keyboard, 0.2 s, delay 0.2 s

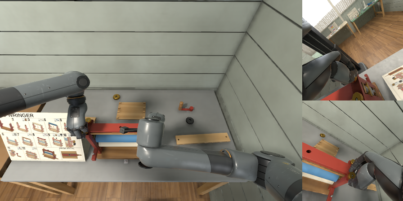R 8 565 300, 0 100 0, 24 0 97, 18, tips 11 28 123, 25 61 125, 6 64 125, -14 42 56. L -298 564 295, 0 100 0, -8 0 100, 0, tips 26 -48 119, 24 -57 124, 6 -61 126, -14 -43 56. Base. Head 0 50. Camera 851, 0 77 64, 100 0 0

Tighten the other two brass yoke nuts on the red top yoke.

R> s1 q16 z12 thumb 3 -6 1 index 1 9 1 middle 0 6 0 ring 0 0 3
